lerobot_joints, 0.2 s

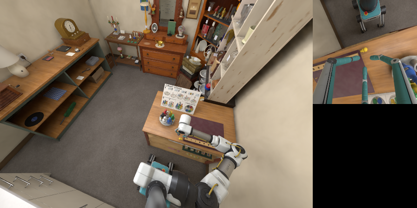R joints 69 37 -86 128 71 -100 44, 433 -94 939, 1 -12 -99, 70 71 -8, 38, tips 0 -25 199, 22 13 200, -22 12 199. Torso joints 444. Base. Camera 46 18 1957, 51 20 -84, 37 -93 0
{"j1.pos": 69.4, "j2.pos": 37.4, "j3.pos": -86.0, "j4.pos": 127.6, "j5.pos": 70.8, "j6.pos": -99.9, "j7.pos": 43.8, "grip.pos": 22, "thumb_x.pos": 0.0, "thumb_y.pos": -25.3, "thumb_z.pos": 199.2, "index_x.pos": 21.7, "index_y.pos": 13.0, "index_z.pos": 199.7, "middle_x.pos": -22.0, "middle_y.pos": 12.4, "middle_z.pos": 199.2, "t1.pos": 444.4, "forward.pos": 0.0, "left.pos": 0.0, "turn_left.pos": 0.0}

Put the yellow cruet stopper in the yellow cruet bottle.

{"j1.pos": 63.7, "j2.pos": 37.5, "j3.pos": -91.4, "j4.pos": 125.7, "j5.pos": 61.4, "j6.pos": -96.9, "j7.pos": 49.7, "grip.pos": 22, "thumb_x.pos": 0.0, "thumb_y.pos": -25.0, "thumb_z.pos": 198.7, "index_x.pos": 22.3, "index_y.pos": 13.1, "index_z.pos": 199.6, "middle_x.pos": -22.3, "middle_y.pos": 12.7, "middle_z.pos": 198.9, "t1.pos": 443.4, "forward.pos": 0.1, "left.pos": 0.0, "turn_left.pos": 0.0}
